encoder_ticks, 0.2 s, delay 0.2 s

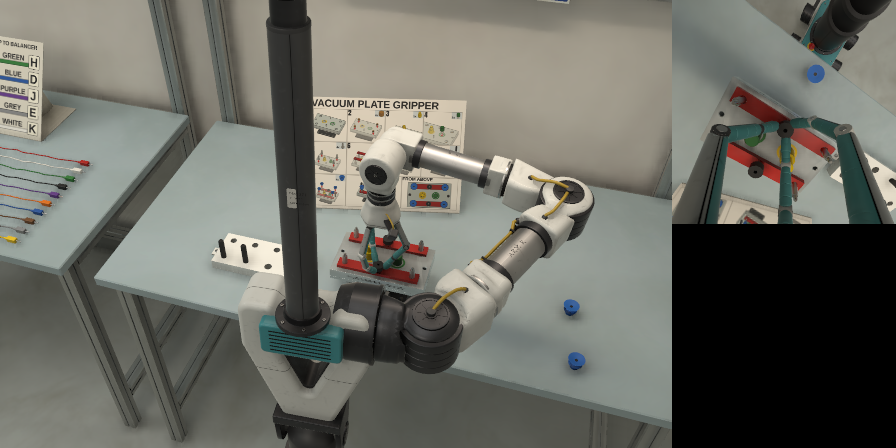R joints 100 38 -87 117 -83 94 171, 401 -65 113, 0 0 -100, 3 100 0, 18, tips 0 -15 198, 17 7 199, -10 9 198. Torso joints 306. Base. Camera -662 -225 1246, 71 17 -68, 22 -98 -2
3183,2485,1059,3379,1099,3115,3992,18,0,-15,198,17,7,199,-10,9,198,306,0,0,2048

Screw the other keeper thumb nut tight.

3185,2485,1059,3382,1101,3115,4003,4,0,-10,197,8,5,197,-4,5,196,306,0,0,2048
